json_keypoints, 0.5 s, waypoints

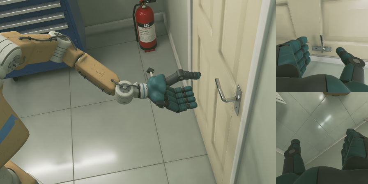R 661 -242 967, 0 0 -100, 0 100 0, 156, tips 0 -96 181, 43 93 184, 14 93 184, -14 93 184, -43 93 184. L 413 699 1041, 69 70 -18, 13 12 98, 99, tips 0 65 180, 43 -60 184, 14 -60 184, -14 -60 184, -43 -60 184. Camera 891 -86 2162, -45 45 -77, 80 59 -12
{"right": {"points": [661.8, -241.7, 1087.1, 661.3, -330.2, 967.2, 661.4, -153.8, 966.9], "thumb": [0.0, -95.8, 180.6], "index": [42.7, 92.9, 183.7], "middle": [14.2, 92.9, 183.7], "ring": [-14.2, 92.9, 183.7], "little": [-42.7, 92.9, 183.7]}, "left": {"points": [329.3, 615.2, 1061.7, 420.1, 706.3, 1099.2, 405.1, 691.6, 981.9], "thumb": [0.0, 65.3, 180.2], "index": [42.7, -59.7, 183.8], "middle": [14.2, -59.7, 183.8], "ring": [-14.2, -59.7, 183.8], "little": [-42.7, -59.7, 183.8]}}

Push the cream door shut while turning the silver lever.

{"right": {"points": [662.5, -240.6, 1087.0, 662.2, -329.1, 967.3, 662.1, -152.7, 966.7]}, "left": {"points": [314.6, 602.4, 1063.8, 405.3, 693.2, 1101.6, 390.8, 679.1, 985.0], "thumb": [0.0, 64.7, 180.6], "index": [42.7, -60.1, 183.8], "middle": [14.2, -60.1, 183.8], "ring": [-14.2, -60.1, 183.8], "little": [-42.7, -60.1, 183.8]}}
